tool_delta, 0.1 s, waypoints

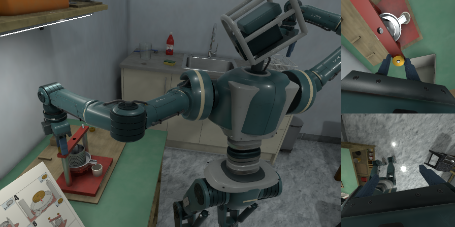R 543 242 1101, 0 100 0, 97 0 25, 110. L -338 524 637, 0 100 0, 63 0 -77, 37. Base. Camera 1533, 4 49 87, 100 -8 0

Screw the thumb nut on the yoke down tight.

R500500500 L501500500500500467501 B500500500
